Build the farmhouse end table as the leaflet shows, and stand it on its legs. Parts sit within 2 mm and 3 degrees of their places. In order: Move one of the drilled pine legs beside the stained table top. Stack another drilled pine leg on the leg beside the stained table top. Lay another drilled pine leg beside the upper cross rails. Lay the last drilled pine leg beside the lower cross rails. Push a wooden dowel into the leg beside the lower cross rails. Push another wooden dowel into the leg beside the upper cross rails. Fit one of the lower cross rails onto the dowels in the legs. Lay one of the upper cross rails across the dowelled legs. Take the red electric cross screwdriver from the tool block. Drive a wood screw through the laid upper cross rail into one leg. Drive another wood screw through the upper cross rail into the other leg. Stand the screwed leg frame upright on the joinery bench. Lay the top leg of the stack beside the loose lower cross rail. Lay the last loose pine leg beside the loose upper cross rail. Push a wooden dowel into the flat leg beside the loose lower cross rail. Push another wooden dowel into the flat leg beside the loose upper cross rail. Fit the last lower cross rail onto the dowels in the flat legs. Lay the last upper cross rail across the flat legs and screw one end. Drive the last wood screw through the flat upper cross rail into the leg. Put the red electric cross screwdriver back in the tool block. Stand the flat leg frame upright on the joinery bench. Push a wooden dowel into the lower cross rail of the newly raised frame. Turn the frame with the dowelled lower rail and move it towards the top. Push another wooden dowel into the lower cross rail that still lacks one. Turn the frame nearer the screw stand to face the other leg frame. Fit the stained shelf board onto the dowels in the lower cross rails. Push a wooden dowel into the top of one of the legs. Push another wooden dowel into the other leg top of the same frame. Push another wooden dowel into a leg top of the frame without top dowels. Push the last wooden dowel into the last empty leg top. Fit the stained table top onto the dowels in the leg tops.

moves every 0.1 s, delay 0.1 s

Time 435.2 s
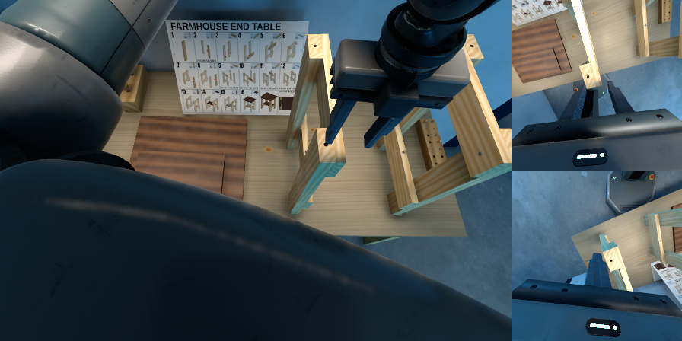C568 R631594292500600500414500552000e657522211 L539594299501600501599499488053e479540359 E522568

B454560486
B455559486
B455558486
B456557487
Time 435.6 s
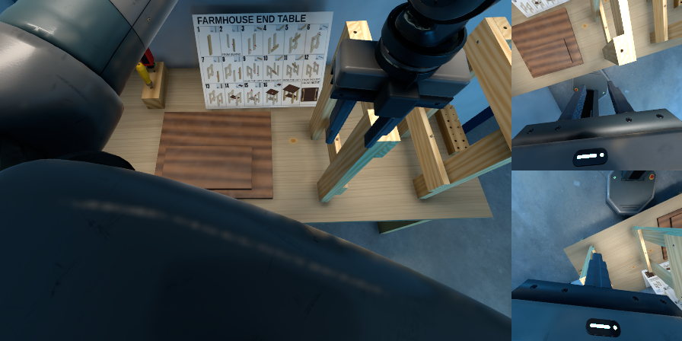C568 R631593292500600500414500552000e658522211 L539594299501600501599499488053e480540359 E522568

B458554487
B460551488
B462549489
B464546490
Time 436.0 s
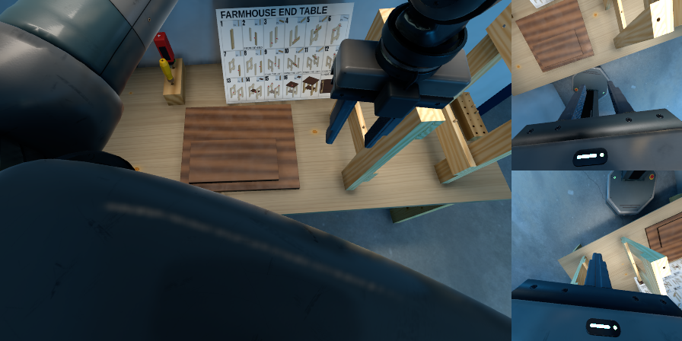C568 R631593292500600500414500551000e659522211 L539594299501600501599499488053e481540359 E522568

B467542490
B470539491
B473535492
B476531493
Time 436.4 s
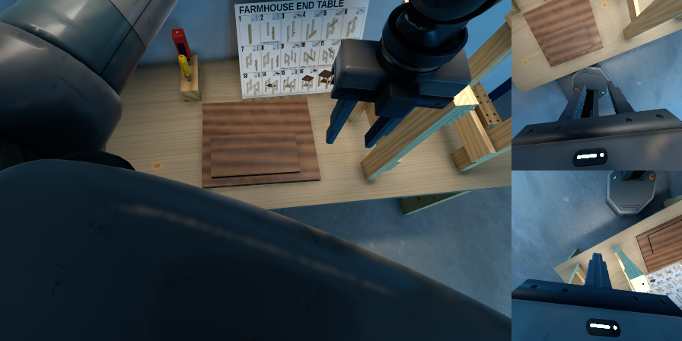C568 R631593292500600500414500552000e660522212 L539594299501600501599499488053e481540360 E522568

B480526493
B483522494
B487517496
B490512498
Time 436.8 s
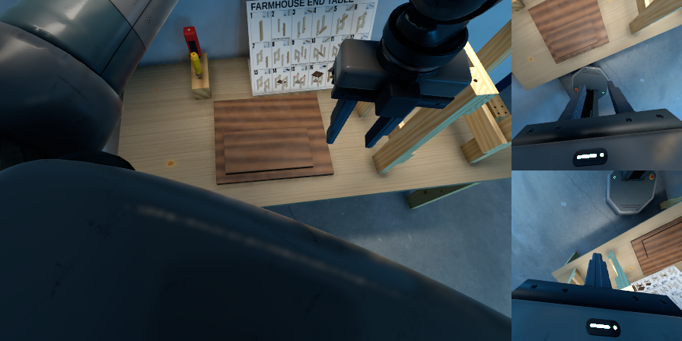C568 R632593292500600500414500552000e661522212 L540594299501600501599499488053e483540360 E522568

B494507498
hold
hold
hold
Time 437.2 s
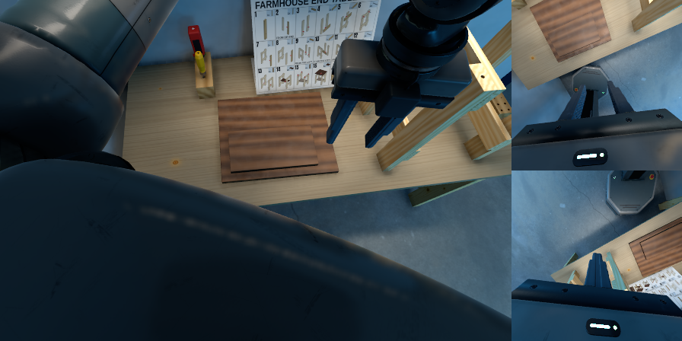C568 R632593292500600500414500552000e662522213 L540594299501600501599499488053e483540360 E522568

hold
hold
hold
R498500499 L498501499
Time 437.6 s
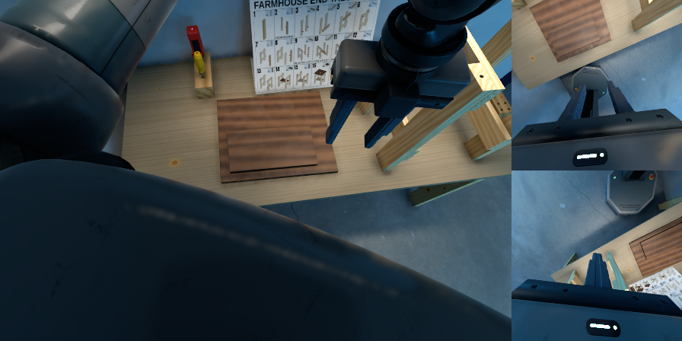C568 R631594292500600500414500552000e661522212 L539594299501600501599499488053e482540360 E522568

R499505499e500506502 L499505499e500507500
R500512499e500513502 L499512499e500514500
R499520499e500521502 L499520499e500522500
R498526499e500526502 L499527500e499528500
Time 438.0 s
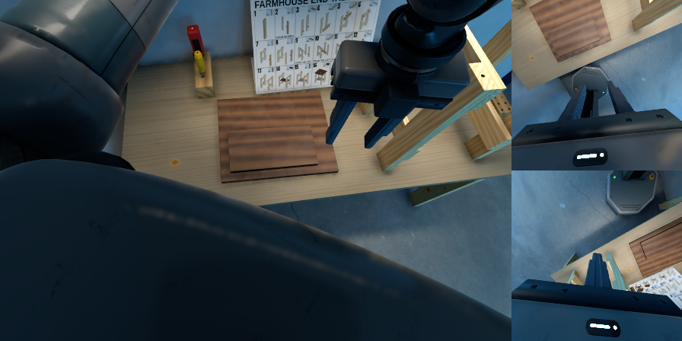C568 R631594292500600500414500552000e661523212 L539594299501600501599499488053e483541360 E522568

R498532500e500531502 L498533500e499534500
R498533499e500532502 L498534499e499535500
R498533499e500533502 L498534499e500535500
R498533499e500533502 L499533499e500534500
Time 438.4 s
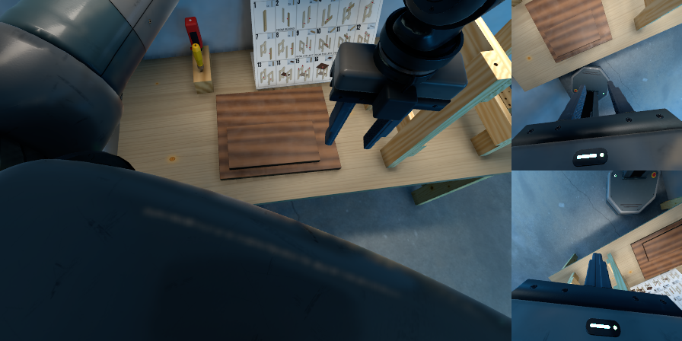C568 R631595292500600500414500552000e661524212 L539595299501600501599499488053e483542360 E522568

R499532499e500532502 L499532499e500534500
R499531499e500532502 L499530499e500533500
R499529499e500531502 L498529499e499532500
R498528500e500531502 L498529500e499531500
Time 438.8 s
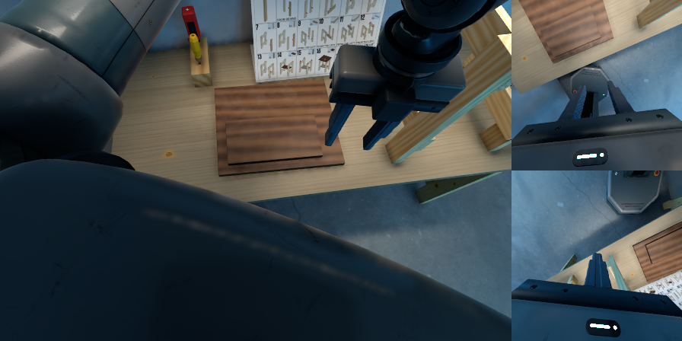C568 R631595292500600500414500552000e661524213 L539596299501600501599499488053e483542360 E522568

R498529500e500531502 L498530500e499532500
R498530499e500531502 L498531500e499533500
R498530499e500531502 L499530499e500532500
R499530499e500531502 L499530499e500532500
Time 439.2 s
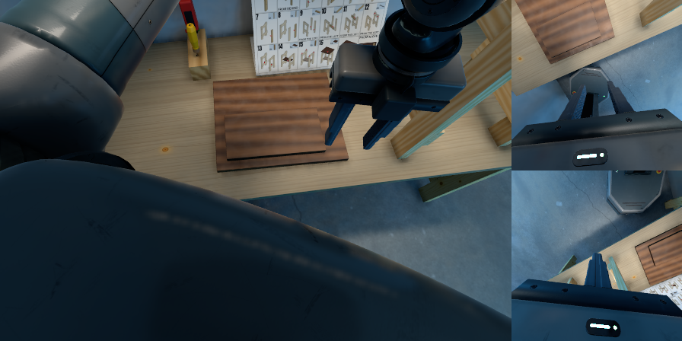C568 R631595292500600500414500552000e661524213 L539596299501600501599499488053e483542360 E522568

R499529499e500531502 L499530499e500531500
R499528499e500530502 L498528499e500531500
R498524500e500528502 L498525499e500528500
R498519500e499523502 L498519499e500523500
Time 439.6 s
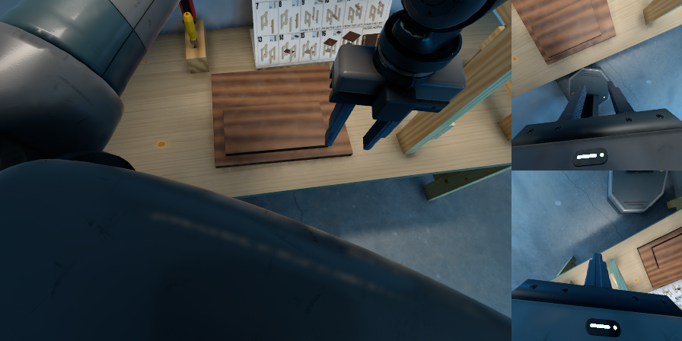C568 R631595292500600500414500552000e661524213 L539596299501600501599499488053e483542360 E522568

Re499515503
hold
hold
hold
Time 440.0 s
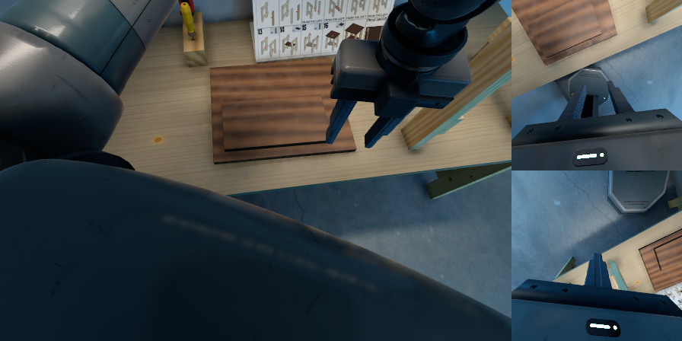C568 R631593292500600500414500552000e661522213 L539594299501600501599499488053e483540360 E522568

R495502502500503500540 L495504503500500500540
R490505506500507500540 L491509508500499499540
R481511513499514499540 L482517517500498498540
R472516520499521498540 L473526526500497497537
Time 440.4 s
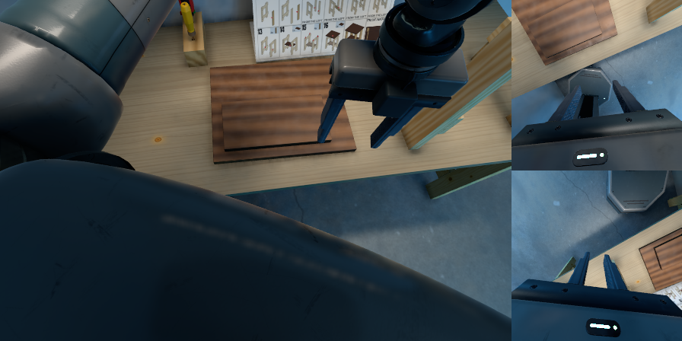C568 R630594293500600500416500555054e661521216 L538595300501600501599499488098e479542362 E522568

R462522528498530498540e492484555 L464535536500495496500
R454527533498536498540e487483567 L457542544500494495500
R449530537497541499529e482484576 L452547548500494495500
R446532539497543499500 L450550549500494495500
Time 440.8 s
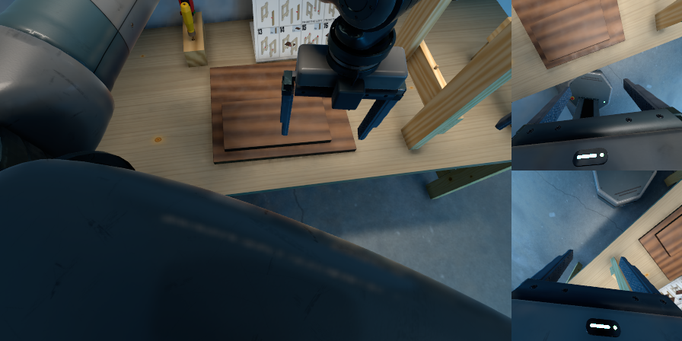C568 R619601302502600497437503578127e658516234 L528606311505600501600495493128e457553366 E522568

R445532539497544499500 L449550550500494495500
R445532539497544500500 L449551550500494494500
R445532539497544500500e469504574 L449550550500494494500
R444532539497544501500e466507571 L448550551500494495500
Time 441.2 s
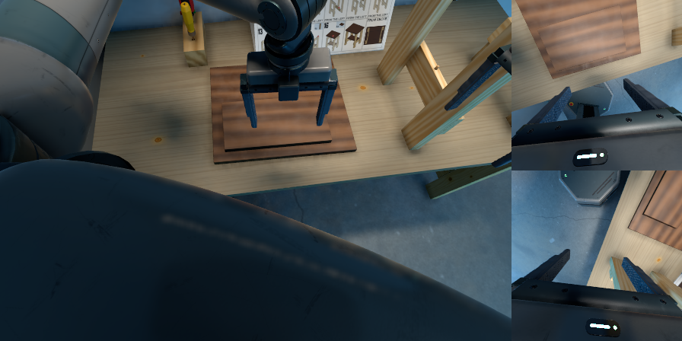C568 R603612314500600492479508598128e650515258 L513622327511599501599489500128e426565363 E522568

R444533540497544501500e463510568 L448550551500493495500
R444533540497544501500 L450549551501493495500
R445533540497543501500 L454546546501494495500
R445532540498543501500 L459542541501495496500
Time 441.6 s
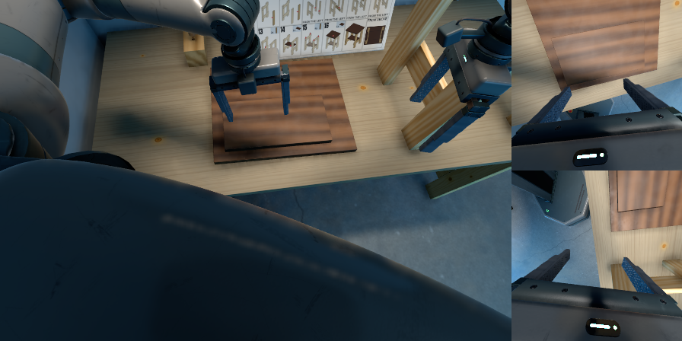C568 R586622326496599489526512596128e638518278 L498637342517599501598483507128e400571353 E522568

R446532539498542501500 L469539531501496497500
R448531539498542501500e460522547 L478537521501497498500
R449530538498541501500e460522543 L488532512
R451529538498540502500e460521539 L494525505
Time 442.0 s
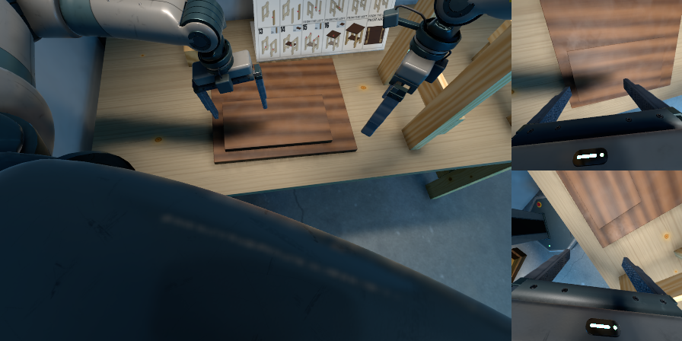C568 R569632338490599489565515574128e626524294 L488650352520598502597480511128e390574346 E522568

R451529537499539502500 L498516501
R452529536499538503500
R454527535500537503500
R458526532500534503500
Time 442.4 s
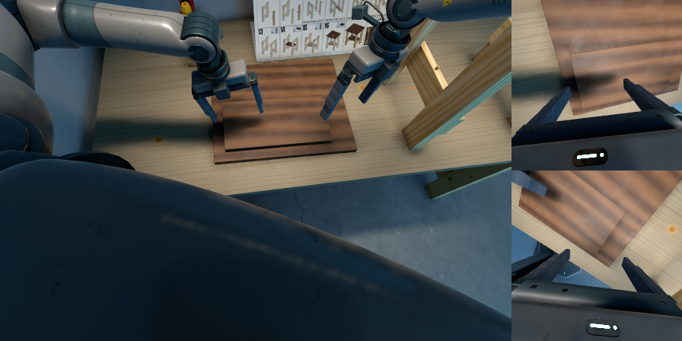C568 R554641350484598491589518541128e614531304 L487656353520598503597479511128e390576345 E522568

R467528526501527502500
R476530518501519502500
R486528510501511501500
R494523504
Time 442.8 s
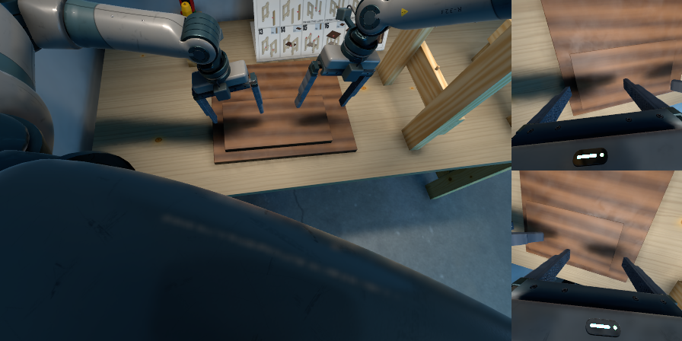C568 R544650358480598496597520514128e606538309 L487656353520598503597480511128e390576345 E522568

R498515501
hold
hold
hold
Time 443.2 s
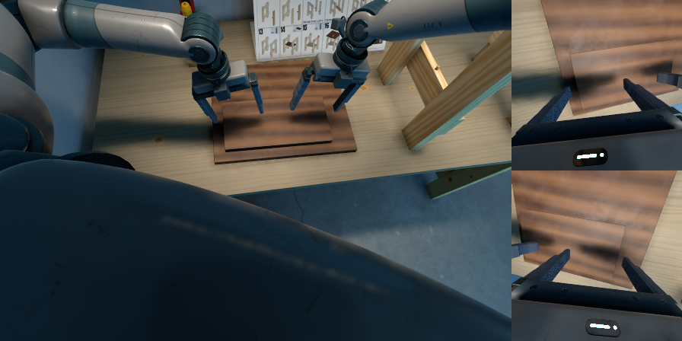C568 R542655359480598497597521511128e605541310 L487656353520598503597480511128e390576345 E522568

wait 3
R502499498 L501499499
R503499498 L502499499
hold
L502499499
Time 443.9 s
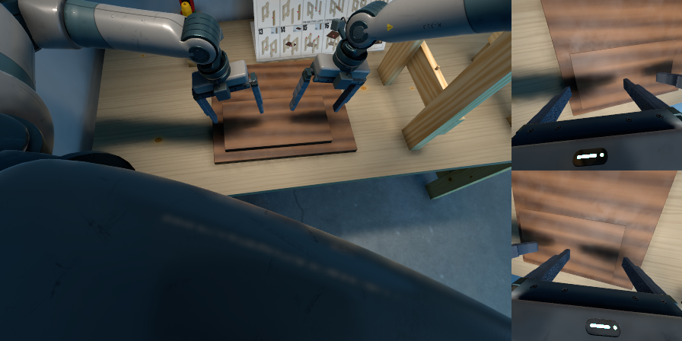C568 R543656359480598497597521511128e605541310 L488656353520598503597480511128e390576345 E522568

hold
R501499499
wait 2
R501504498 L501503499
R501509498 L502509499
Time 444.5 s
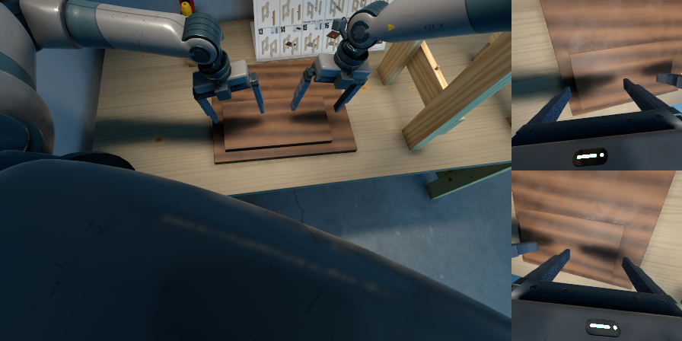C568 R543656359480598498597521511128e606541310 L488656353520598503597479511128e391576346 E522568

R501517498500501500500 L503517499
R500523498 L503523499500501499500
R500527498 L503526499
R499527498e499529500 L503526499
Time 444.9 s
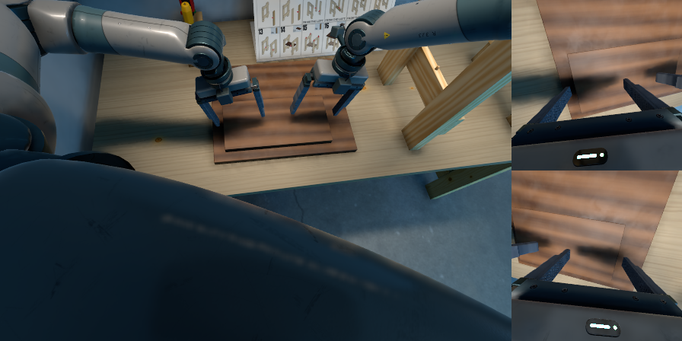C568 R543662359480598497597521510128e605545310 L489662353521598502597479511128e392579345 E522568

R496521498500500501500e499528500 L506520499
R493513498500500502500e502523498 L509512499500500498500
R490505498500500503500e499515500 L511505499
R488501497500500503500 L512501500501500497500
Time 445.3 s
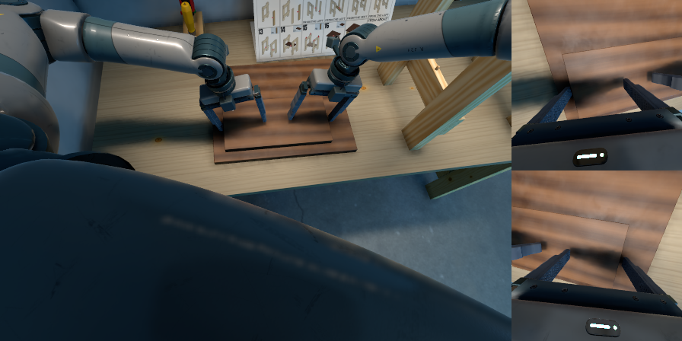C568 R541667358478598497597522510128e605552310 L490667353522598502597478510128e393582345 E522568

R489498497500500503500 L512498500501500497500
R490498498 L512498500501500496500
R490498498500500503500
hold
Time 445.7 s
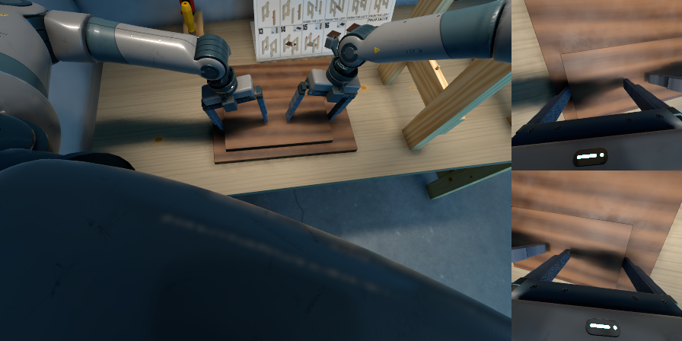C568 R541668358478597497597522510128e605552310 L491668353521598502597479511128e394582345 E522568

hold
R489497497
hold
hold
R489492497 L511492500
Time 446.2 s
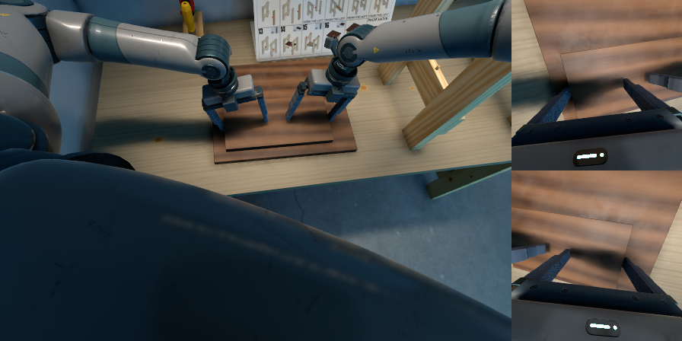C568 R541668358478598497597522510128e604552310 L491668353521598502597479511128e395582346 E522568

R489486497 L511486500
R489478497 L511478500
R489473497 L511470500
R489467496 L511464500
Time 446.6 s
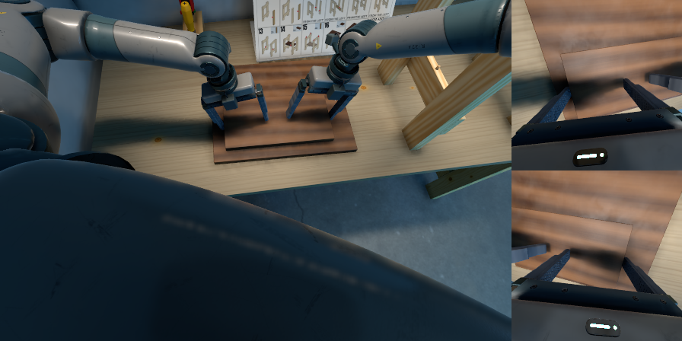C568 R541663358479598497597522510128e605548310 L491664353521598502597479511128e394581345 E522568

R489461497 L511458500
R488450497 L511448500e498477506
R488439497 L511438500e498472507
R489431496 L511429500e498467508
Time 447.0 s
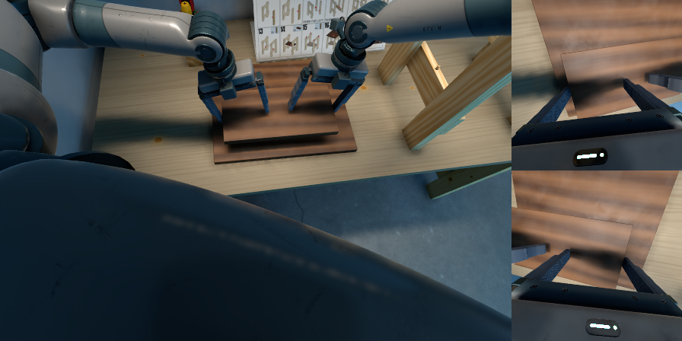C568 R541651358479598497597521510128e607539308 L491651353521598502597479511128e393574347 E522568

R489426496 L511424499
R490424495 L513423498
R492423494 L515422497
R495424493 L517423495501500495500
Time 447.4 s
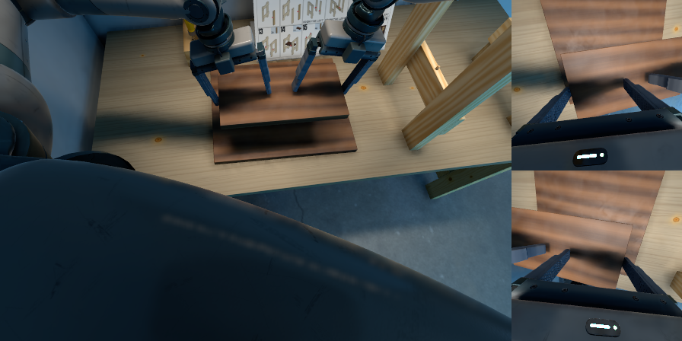C568 R542629358479598498597521510128e610526305 L492629353521598502597479511128e393564350 E522568

R497424491e513464482 L520423494
R500425489e514465480 L522423491
R502425488e514466478 L524424490501499495500
R504426486 L526424489
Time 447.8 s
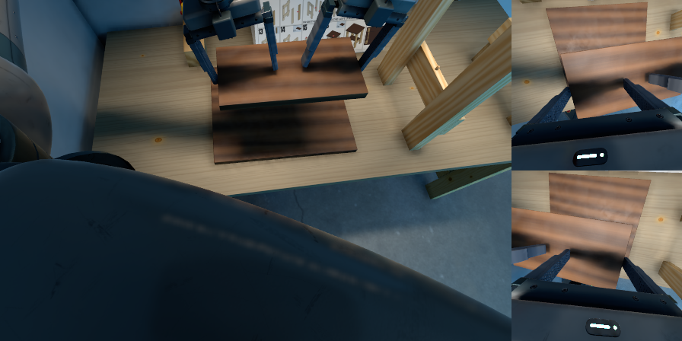C568 R545607356480598498597521510128e614513299 L495607351521598502597479511128e397553354 E522568

R505426485500498505500 L528425488
R506426485 L529425487e525460511
R506426485 L529425486
R506427485 L529426486501499494500
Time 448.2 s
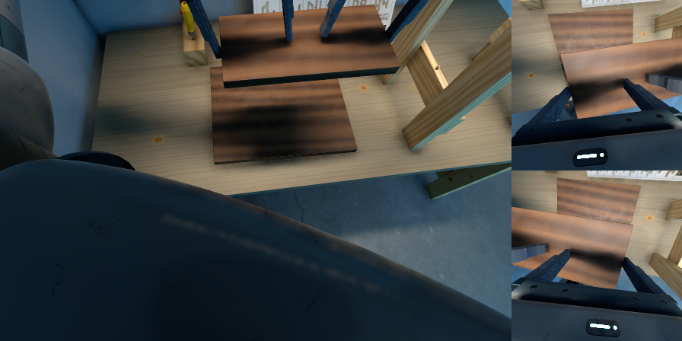C568 R550585353480598498597520511128e618501290 L500585348520598502597480511128e406540358 E522568

R506427485499499506500e509476478 L529426486
R506427485499498506500e508476478 L529426487501499494500
R506427485 L529426487
R505430485 L528430487501499494500
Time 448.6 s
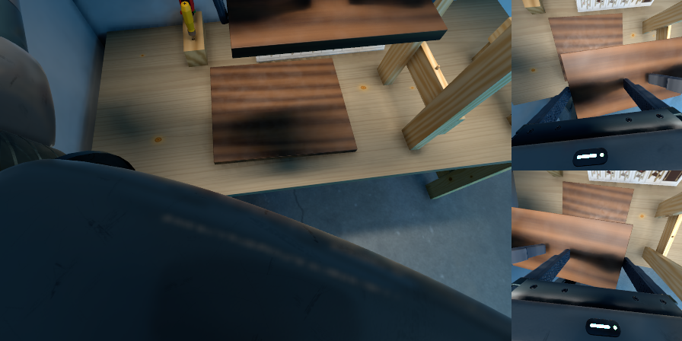C568 R556564350480598497597520512128e620493283 L506564344520598502597480512128e415526359 E522568

R504436485 L527436487
R500449488 L523448490
R497462490 L520461493
R493477493 L516476495
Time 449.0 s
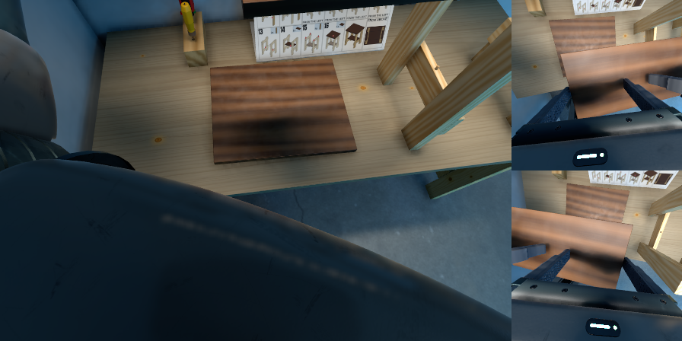C568 R560548347480598497597520512128e620487278 L510548341520598503597480513128e422516359 E522568

hold
hold
R487495496
L509496499
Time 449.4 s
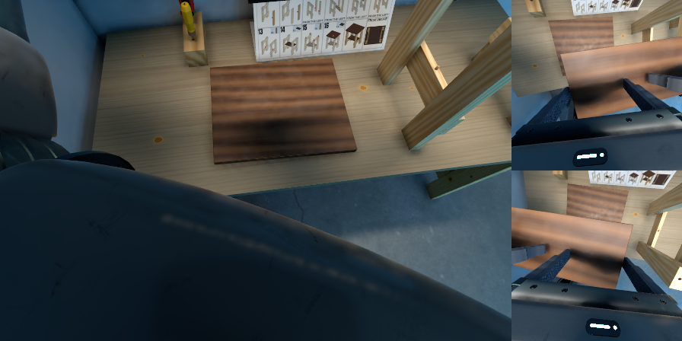C568 R561545347480598497597520512128e620487277 L511545340520598503597480513128e423514358 E522568

hold
hold
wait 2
B501499500
B502498500
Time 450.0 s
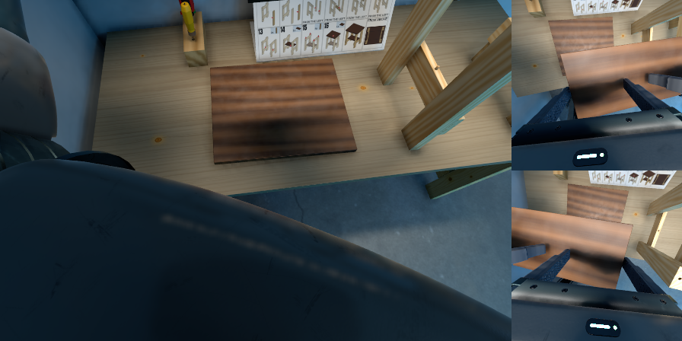C568 R561545347480598497597521512128e620486277 L511545340520598503597479512128e423514358 E522568

B504497500
B505497500
B506496500
B506495500
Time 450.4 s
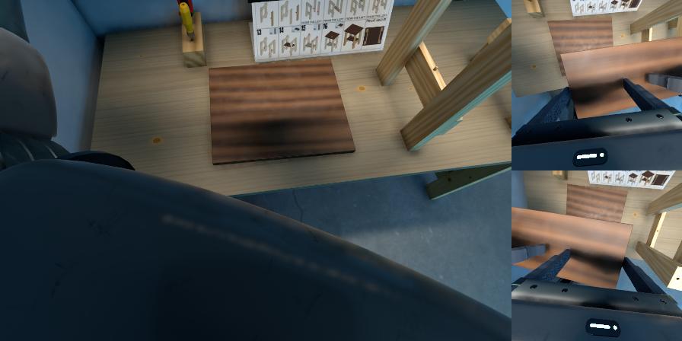C568 R561545347480598497597521512128e620487277 L511545341520598503597479512128e424514359 E522568

B507494500
B508494500
B509494500
B509494500
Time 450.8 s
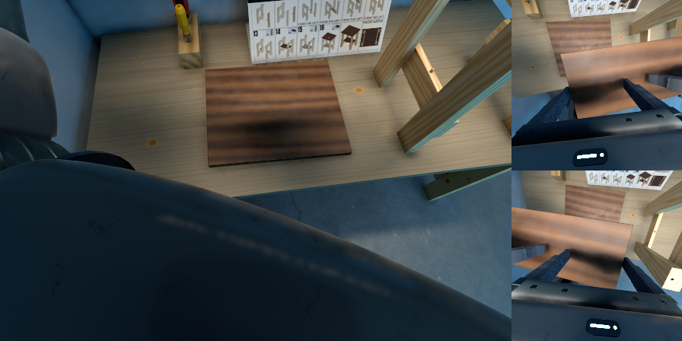C568 R561545347480598497597521512128e621486277 L511545340520598503597479512128e424514359 E522568

L510497500 B508494500
B508494500
B508494500
B508494500
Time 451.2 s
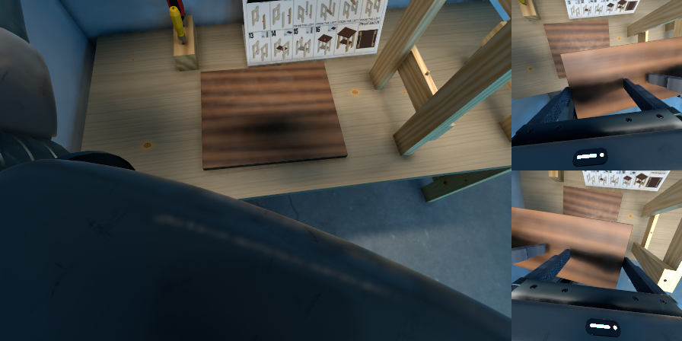C568 R561545347480598497597521512128e620486277 L511545340520598503597479512128e424514359 E522568

B508494500
B507495500
B506496501
B504496500
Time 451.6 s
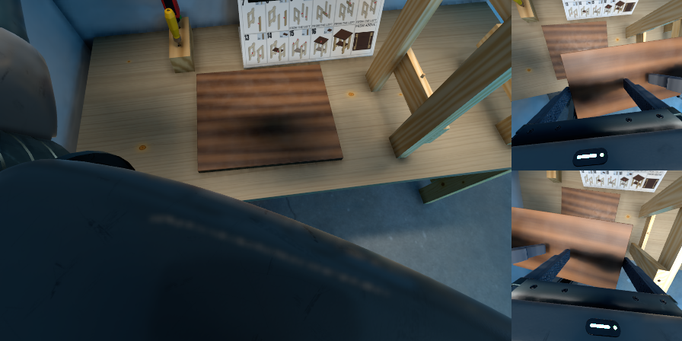C568 R561545347480598497597521512128e620486277 L511545340520598503597480512128e423514358 E522568

B504497500
hold
B501499500
hold
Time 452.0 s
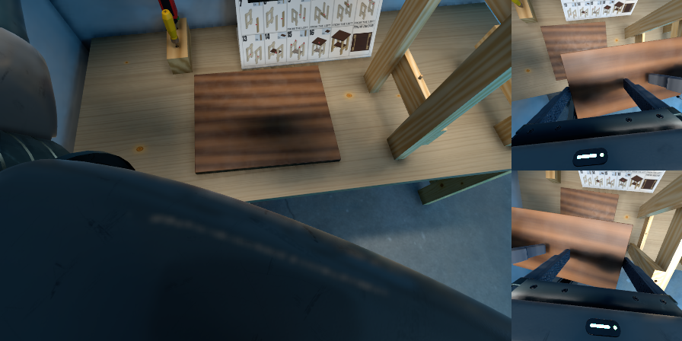C568 R561545347480598497597521512128e620486277 L511545340520598503597480512128e423514358 E522568

B501499500
B503498500
B504497500
B505496500
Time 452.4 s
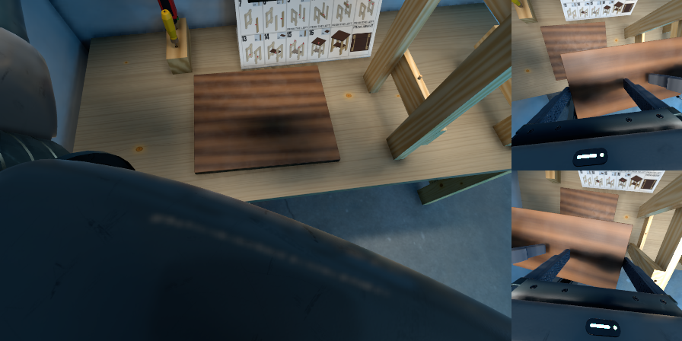C568 R561545347480598497597520512128e621486277 L511545341520598503597479512128e424514359 E522568

B506496500
B507495500
B507495500
B508494501
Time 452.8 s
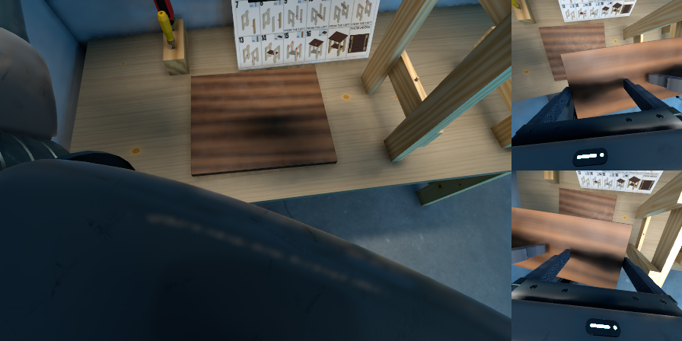C568 R561545347480598497597520512128e620486277 L511545341520598503597480512128e424514359 E522568

B508494501
B509494500
B509494499
B509493500
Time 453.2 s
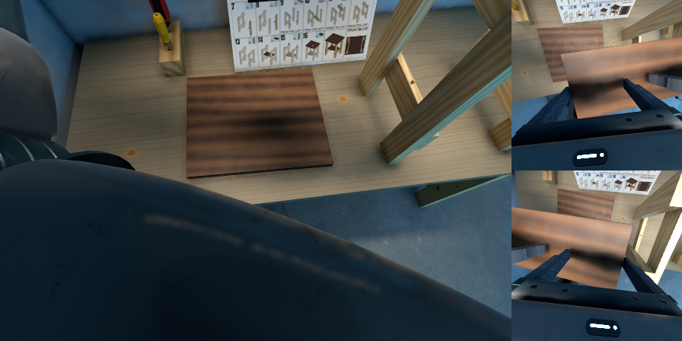C568 R561545347480598497597520512128e621486277 L511545341520598503597479512128e424514359 E522568

B508493501
B507494500
B507495500
B506496500
